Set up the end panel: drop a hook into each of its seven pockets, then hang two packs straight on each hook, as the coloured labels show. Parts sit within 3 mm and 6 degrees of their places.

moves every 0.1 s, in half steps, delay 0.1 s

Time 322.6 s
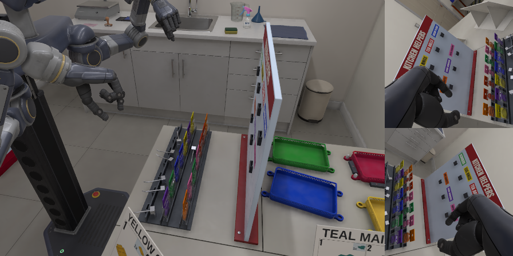C537 R453584377528596494570483569015t515525625i515567626m506543575r490540566l479539559e388600334 L480584509529596494463517591015t515475624i515432626m506457574r490460566l479461560e433601572

R497542499e500542500 L497542499e502542499
R498538501e500538500 L497538499e502538499
R498534501e503536501 L497534499e502536499
R496536502e503538501 L498536501e502538499
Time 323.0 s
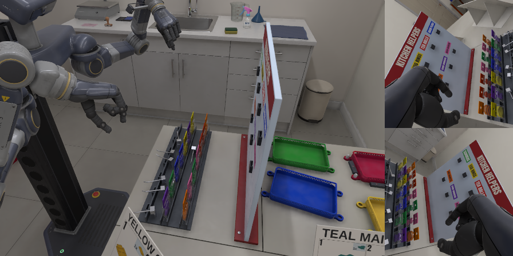C537 R453593377528596494570483569015t515525625i515567626m506543575r490540566l479539559e388609334 L480592509529596494463517591015t515475624i515432626m506457574r490460566l479461560e433610572

R496536500e503538501 L498534501e502536499
R497526499e503528501 L498526501e501526497
R498514501 L497514499e500514500
Le500506500
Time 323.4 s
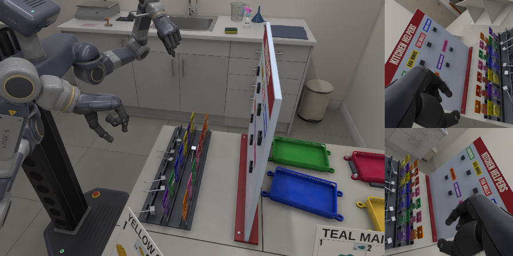C537 R453599377528596494570483569015t515525625i515567626m506543575r490540566l479539559e388617334 L480599509529596494463517591015t515475624i515432626m506457574r490460566l479461560e433617572

hold
L496500502
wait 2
L504512489497496499500
L512528474495488498500
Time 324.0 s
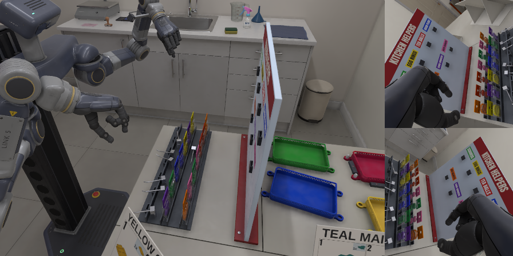C537 R453599377528596494570483569015t515525625i515567626m506543575r490540566l479539559e388617334 L480599509529596494463517591015t515475624i515432626m506457574r490460566l479461560e433617572

L521546461493482499500
L528560448488476499500
L533568440486472498500
L535572434486470498500
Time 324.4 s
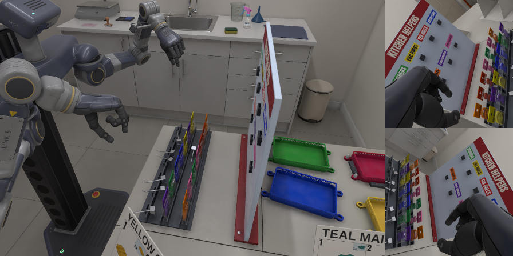C537 R453600377528596494570483569015t515525625i515567626m506543575r490540566l479539559e388617334 L484607503530595493454521586015t515475624i515432626m506457574r490460566l479461560e435624571

L535574434489468501500
L535572434491466504500e524516477
L536568436492464506500e533506471
L536566440493464508500e541502460
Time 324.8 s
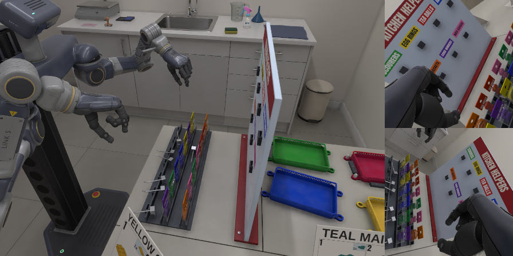C537 R453599377528596494570483569015t515525625i515567626m506543575r490540566l479539559e388617334 L493625487530595492432527568015t515475624i515432626m506457574r490460566l479461560e439631567

L533562444495464512500e545498456
R498498501 L530558448496466515500
L529554450499466516500
L528552453499466516500
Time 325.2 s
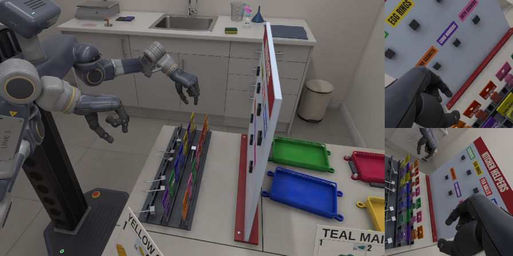C537 R453600377528596494570483569015t515525625i515567626m506543575r490540566l479539559e388617334 L499637476525597495417524550015t515475624i515432626m506457574r490460566l479461560e448631557

L528550453499466516500
L527550456499468516500
L525552459500470513500
L521552465499474512500e522504449
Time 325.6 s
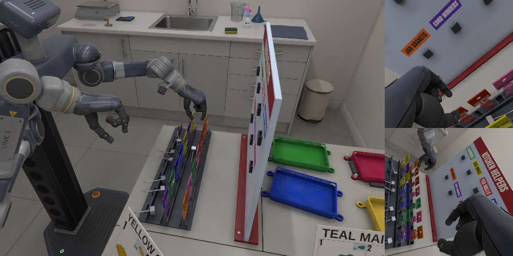C537 R453600377528596494570483569015t515525625i515567626m506543575r490540566l479539559e388617334 L506650464511599499403511524015t515475624i515432626m506457574r490460566l479461560e458631543

L513544480499486507500
L505532496
L499518503
hold
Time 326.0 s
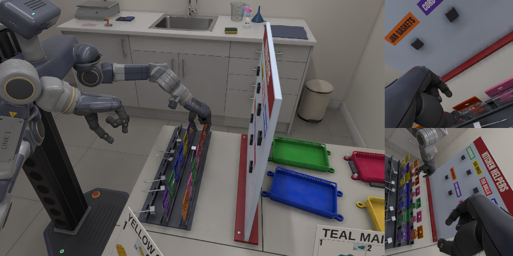C537 R453600377528596495570483569015t515525625i515567626m506543575r490540566l479539559e388617334 L509660459505600500401505512015t515475624i515432626m506457574r490460566l479461560e460633536

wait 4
L499498503
hold
L499498503500498500500
hold
